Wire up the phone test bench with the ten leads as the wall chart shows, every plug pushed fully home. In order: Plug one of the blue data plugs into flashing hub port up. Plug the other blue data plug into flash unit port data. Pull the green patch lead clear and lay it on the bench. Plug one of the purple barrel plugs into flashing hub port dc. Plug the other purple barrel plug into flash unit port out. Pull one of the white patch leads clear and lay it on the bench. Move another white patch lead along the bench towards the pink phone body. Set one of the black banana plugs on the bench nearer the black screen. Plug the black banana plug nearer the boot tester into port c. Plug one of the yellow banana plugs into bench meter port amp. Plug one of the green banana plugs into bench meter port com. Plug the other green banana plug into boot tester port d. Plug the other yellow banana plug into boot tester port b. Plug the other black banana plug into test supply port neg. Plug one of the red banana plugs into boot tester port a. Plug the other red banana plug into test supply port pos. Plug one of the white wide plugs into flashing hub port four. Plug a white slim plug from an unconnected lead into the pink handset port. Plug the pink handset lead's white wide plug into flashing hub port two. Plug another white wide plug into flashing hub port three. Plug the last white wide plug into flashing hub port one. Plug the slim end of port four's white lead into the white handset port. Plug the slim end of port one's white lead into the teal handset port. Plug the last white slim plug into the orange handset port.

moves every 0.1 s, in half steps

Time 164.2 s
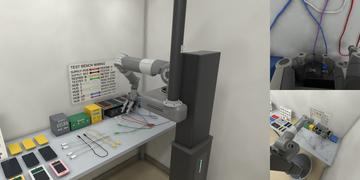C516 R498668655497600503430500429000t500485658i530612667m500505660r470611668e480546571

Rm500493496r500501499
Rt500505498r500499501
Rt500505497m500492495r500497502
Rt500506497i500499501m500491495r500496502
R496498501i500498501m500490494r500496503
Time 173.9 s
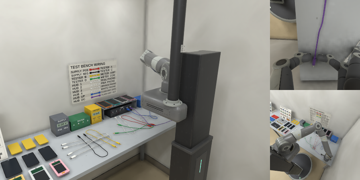C516 R596675626497600504433495574016t500478657i530621660m500517659r470623658e525543601

R498502501t500500502
R497502503t500503502m500497501
Rt500504501m500496500
Rt500505501m500495500
Rm500495500
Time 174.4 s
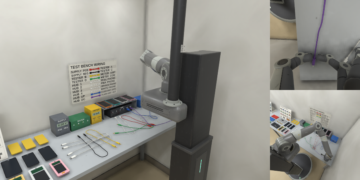C516 R596675626497600504433495574010t500482657i530624657m500515660r470625657e525543601

Rt500503500m500495500
Rt500503500m500495500
Rt500503500m500495500
Rt500503501m500496500
Rt500501500i500499501m500497498r500499501
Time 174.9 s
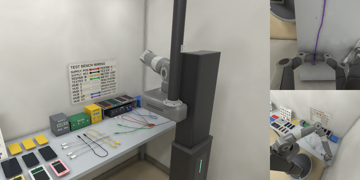C516 R595675626497600504433495574002t500485658i530625657m500510661r470625656e525543601

Rt500503499i500495505m500494497r500497503
Rt500505498i500493506m500491495r500494505
Rt500503498i500493506m500494497r500492506
Rt500502499i500492506m500496498r500492506
Ri500493505r500493505
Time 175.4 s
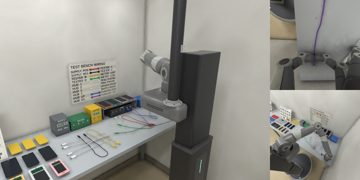C516 R595675626497600504433495574000t500486657i530618663m500507659r470618662e525543601

R500502500r500495504
Ri500494504r500495504
R501500498
R501496498i500494504r500495503
R502488499
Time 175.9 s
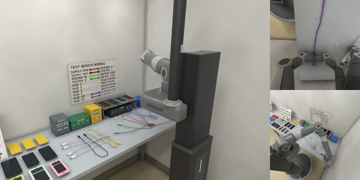C516 R595675626496600504433494574000t500486657i530614665m500507659r470611667e526542601

R502478501t500503499i500493505m500496498r500495503
R500472500t500502500i500493505m500497499r500494503
R498468499i500496503m500498499r500497502
R498468499i500499500r500500501
R500474500i500502498m500497499r500502499
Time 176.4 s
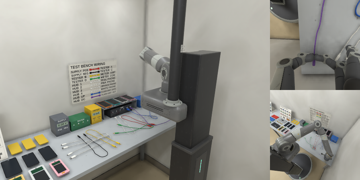C516 R595667626496600504433495574000t500486657i530605671m500507659r470605671e524537600

R502480501
hold
hold
hold
hold
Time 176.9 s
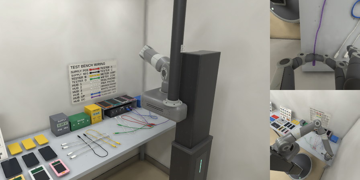C516 R595665626497600504433495574000t500486658i530608669m500507660r470606670e524535599

R495484497500498500500t500503498i500497502m500495497r500499501
R489464493500494500500t500504498i500493504m500494497r500495503e482478489
R485440488500488500500i500492505r500492504e472464482
R478422482498482499500i500493504r500493504
R472406480498476499500i500494503m500494496r500494503
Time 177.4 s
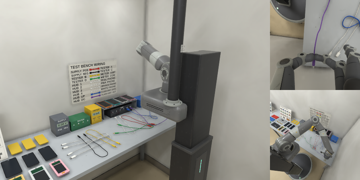C516 R591650623496600503425495566000t500487658i530599674m500507660r470599674e518526595

R468396479501472498500t500505497i500497501m500492495
R462394480501470498500t500506497i500497501m500491495e452428446
R457394481498470499500t500507497m500490494e451434442
R455396484498470499500t500508496i500498501m500488493r500499501e454436437
R454396486498470499500t500508495m500487492e458436431
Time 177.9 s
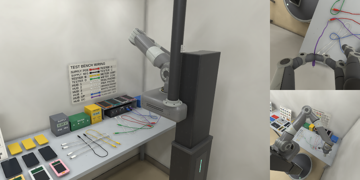C516 R580620618497600503409496542000t500487658i530595676m500507660r470596676e505506580

R452396486498472499500t500508495e461438426
R452398487499472498500r500499500e464442423
R451402498499472498500e472450427
R452412510500472500500e483460440
R459438537500474500500
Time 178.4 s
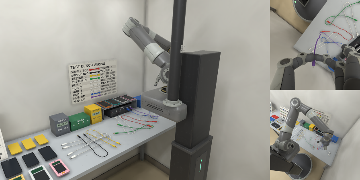C516 R566594618497600503401497516000t500487658i530595676m500507660r470594676e496491559

R466466566498476499500
R473502590498476499500
R480532600500472500500
R484560593502470501500
R488580579504470501500
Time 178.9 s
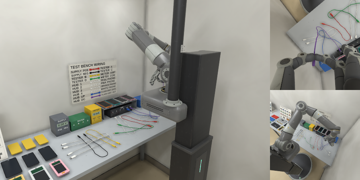C516 R560601641497600501401497490000t500487658i530594676m500507660r470595676e500497569

R489594567504472499500e506570557
R491600560504472499500e505574553
R492602556504470499500e510574550
R493604552504470501500
R492606546504470501500
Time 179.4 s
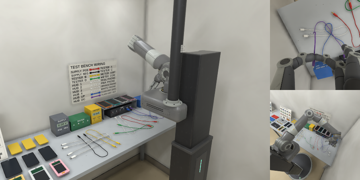C516 R558626656497600502406498465000t500487658i530594676m500507660r470595676e503517584

R492610539504470499500
R492610531504472499500
R492602531504472501500
R488576540504476501500
R482552553504480501500
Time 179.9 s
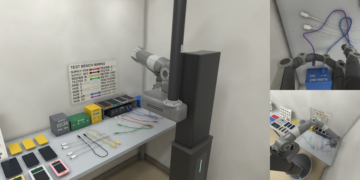C516 R555654668496600502420498440000t500487658i530594676m500507660r470595676e509537593

R478544562504480499500
R475544566502480499500
R467546564502484501500
R460546560502490501500
R463534546
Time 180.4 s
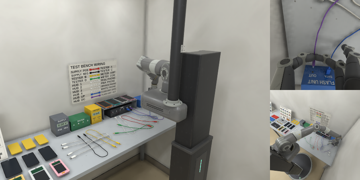C516 R546666685497600502430499429000t500487658i530594676m500507660r470595676e519553599

R473518532504498501500
R485506517
Rt500507496m500488493
Rt500505498i500499500m500492496r500499500
Rt500504498m500494497
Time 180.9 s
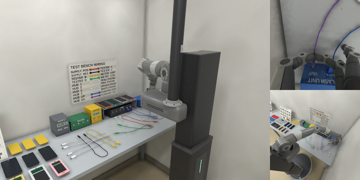C516 R543668688496600504430500428000t500487658i530594677m500507660r470594676e521557599

R500500500m500493496
R495500505i500501500r500501500
R487502509
R487502509
R492504508
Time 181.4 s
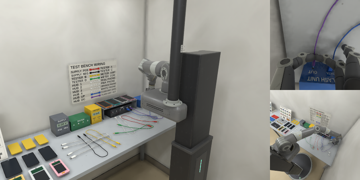C516 R541668690496600504430500428000t500487658i530595676m500507660r470595676e522559600

R494504507
R494504507
R495504505
R497504503
R497502505
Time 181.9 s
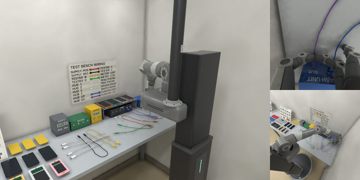C516 R540669691496600504430500428000t500487658i530595677m500507660r470595676e524561600

R495500505t500505497m500492495
R493494504t500506497m500491495
R491488504t500507496m500489493
R489486503m500488493
R489486503t500509495m500486492
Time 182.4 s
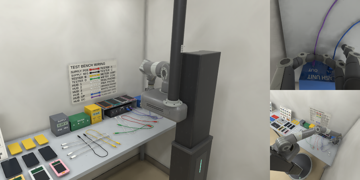C516 R539668691496600503430500429000t500487658i530595677m500507661r470595676e524560600

R488490505t500510494m500485490
hold
hold
R487494509503494503500
R484496512507490506500
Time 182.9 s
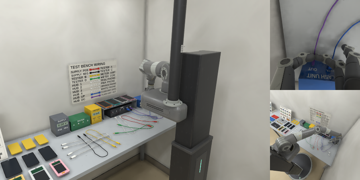C516 R539668692496600503431500428000t500487659i530595677m500507661r470595676e524560600

R480494513508488508500
R475492516508488508500
R468490519506492508500
R464490520
R464492518
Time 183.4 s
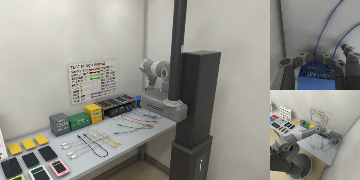C516 R538668692491599506436499423000t500487659i530594677m500507661r470595676e524559600

R460492519
R460492521
hold
R460492519
hold
hold
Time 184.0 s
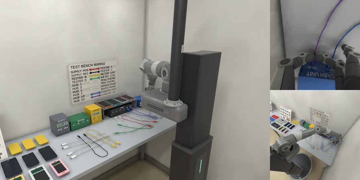C516 R538667692492599506436499424000t500487659i530594677m500507661r470595676e524559600

R474492506
R486492492t500505495i500508496m500492494r500508496
R488496491t500495498i500517491m500507498r500519489
R489496495t500489498i500521487m500518499r500522486
R495496497500498500500t500489499i500518488m500519502r500516489
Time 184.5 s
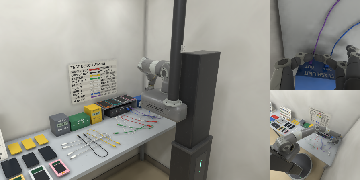C516 R537667691490599508436500423009t500480659i530610668m500512658r470611667e521556599

R499492498t500491499i500514489r500512491
R504484491t500493500i500509492r500508494
R508474477t500496500r500506495
R490468450t500500501e442456477
R465468427498502499500t500502500
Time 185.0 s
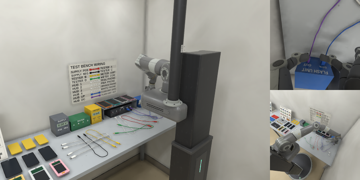C516 R538663687490599508437500423030t500471658i530624657m500524660r470624658e513549596

R438476412497504497500
R424488404
R418494402497502497500
R416494402494504498500
R416494402494504498500
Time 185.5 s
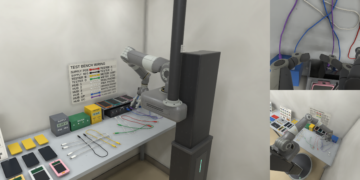C516 R517658659492599506434499425028t500473658i530624657m500524660r470625657e489535579

R415496404494502498500e431476422
R415498404494502498500e437476417
R417498404497504497500e445474418
R417500404496504499500e453472418
R417500404496502499500e459478419
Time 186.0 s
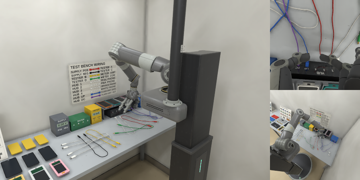C516 R493657632493600504431498427028t500473658i530624657m500524660r470625656e472527556

R419500405494502498500e463482418
R417500404494504498500
R417500404496504499500
R417500404496502499500
R418500402496502499500
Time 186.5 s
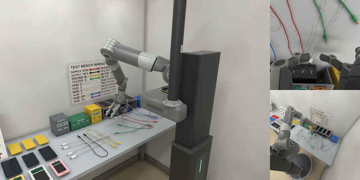C516 R470657605494600501429496429028t500473658i530624657m500524660r470625656e464521533

R419498405496504499500e487488416
R419496405496504499500e491490417
R419494405496502499500e495488422
R419488407496502499500e501486426
R420484409496504499500e504488429
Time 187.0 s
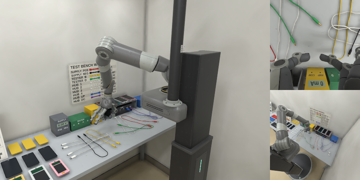C516 R447655578496600498427496432028t500473658i530624657m500524660r470625656e462518509

R425484414
R435486423498502499500
R454490445
R470494465
R484496483
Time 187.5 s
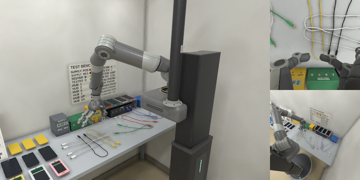C516 R432652560496600497425495434028t500473658i530625656m500524660r470625656e463516496

hold
hold
hold
R514500493
R531502485498502499500
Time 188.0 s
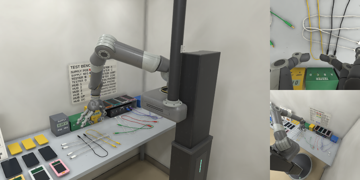C516 R432652559496600497425495434028t500473658i530625656m500524660r470625656e464515495

R547504477500510500500
R561510470499518502500
R573518465498530501500e508486484
R575526466498542499500e505492487
R566534470500540500500e501498496
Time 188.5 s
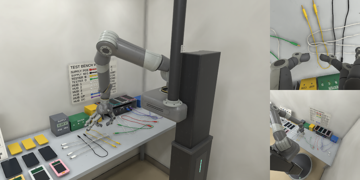C516 R447655551495600497414494449028t500473658i530625656m500524660r470625656e466510492

R554536475499534502500e498506501
R540530481498522499500
R526524488500510500500
R512512495
hold
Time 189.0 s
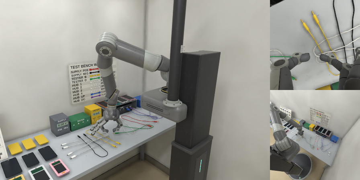C516 R459663546493600498405493470028t500473658i530624656m500524660r470625656e465513492

hold
hold
R499512502t500504500m500496500
R499526502m500495500
R499540504t500504500m500495500
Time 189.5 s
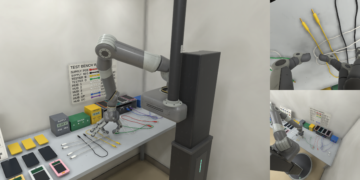C516 R459667546493600498405493470021t500476658i530625656m500521660r470625656e464515493

R499546504t500504500m500496500
R499540502498500499500m500497500e485538509
R500528500t500503500e489530501
R500516500t500500499i500499501m500497499r500499501e495516497
Rt500502499i500498503m500494497r500496504e499504498
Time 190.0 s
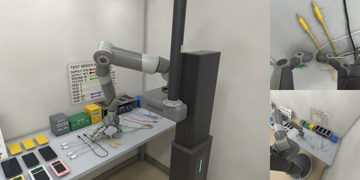C516 R459675547494600497405493470013t500480656i530624657m500516660r470624657e461524495

Rt500503499i500494505m500491496r500493506
Rt500505498i500493506m500490495r500493506
Rt500506499i500492506m500492497r500492506
Rt500505499i500492506m500494498r500492506
Rt500505499i500492506m500496499r500492506
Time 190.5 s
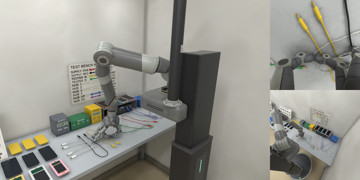C516 R459676546494600497405493470000t500485655i530616664m500506655r470614665e461524495

Rt500505499i500492505m500495499r500492505
Ri500492505m500494498r500492505
Rt500506498i500492505r500492505
Ri500492505m500493497r500492505
Rt500506497i500492505r500492505
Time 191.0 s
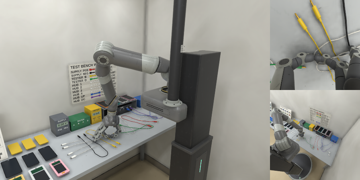C516 R458675546492600497405492470000t500486657i530611668m500506657r470607670e461523495

Rt500506497i500492505m500492497
Rt500507497i500492505
Ri500492505
R508498502t500511494i500492505m500486492r500496502
R509484504t500514492i500492505m500482489
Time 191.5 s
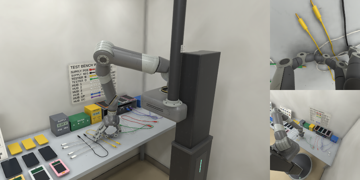C516 R459674547492600497405492470000t500486658i530606670m500506658r470603672e461523495

R511472507i500492505m500481488r500496502
R512466509t500514491i500493504r500496502
R515466512t500515491m500480487r500496502
R515466512r500496502
R513466512r500497501
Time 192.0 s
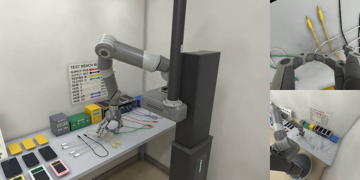C516 R462666549493600497405493470000t500487659i530598675m500506659r470598675e463515496

R512468511t500515490i500499500m500479486r500497501
R510478509r500497501e507484498
Ri500499500e502498494
Ri500498501
hold
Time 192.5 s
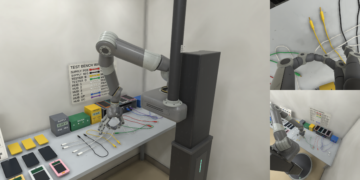C516 R464661551493600497405493470000t500487659i530596676m500506659r470595676e465512496

R500500500
R500490500i500499500
R501476502
R503464505
R503454505
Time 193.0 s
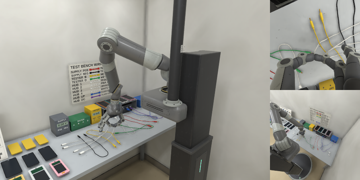C516 R464656551493600497405493470000t500487659i530594676m500506659r470595676e467507496

R505450503
R503448503e524462486
R503448505
R501450504
R499450502
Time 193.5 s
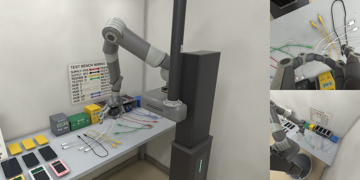C516 R465641553493600497405493470000t500487659i530594676m500506659r470595676e474496493

R498448499
R496448499
R496450499
R495450497e529474475
R493450494e530476473
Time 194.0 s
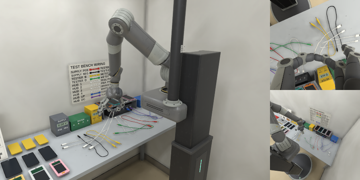C516 R464627552493600497405493470000t500487659i530594676m500506659r470595676e483486488

R491450494e531474477
R489450493e532474481
R487452493e532476481
R488452491e532478481
R488452491e531478483
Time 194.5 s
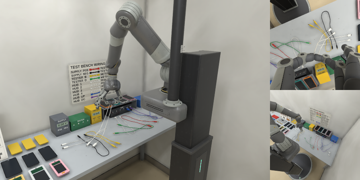C516 R460612549493600497405493470000t500487659i530594676m500506659r470595676e492479483

R489452493
R487452493
R488452491
R488452491
R486452490
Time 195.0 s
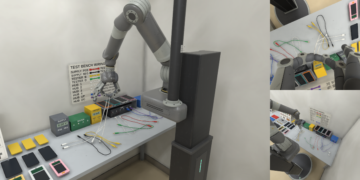C516 R457598547493600497405493470000t500487659i530594676m500506659r470595676e501473479

R486450490
R486452490
R486452492502500501500
R486452492
R486452490
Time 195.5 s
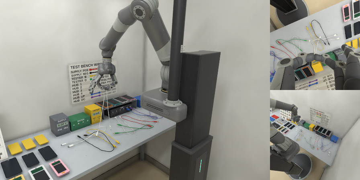C516 R453585544493600498405493470000t500487659i530594676m500506659r470595676e509470476

R486452490
R488456491
R488462491
R491474496
R496488499
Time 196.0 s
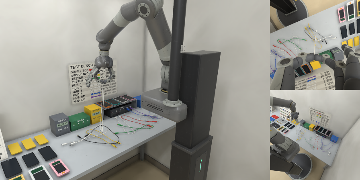C516 R450575542493600498405493470000t500487659i530594676m500506659r470595676e514468474

hold
hold
hold
hold
hold
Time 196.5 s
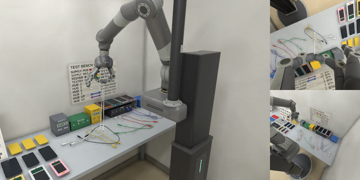C516 R450575542493600498405493470000t500487659i530594676m500506659r470595676e514468474

hold
hold
hold
hold
hold
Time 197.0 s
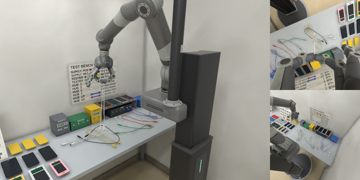C516 R450575542493600498405493470000t500487659i530594676m500506659r470595676e514468474

hold
hold
hold
hold
hold
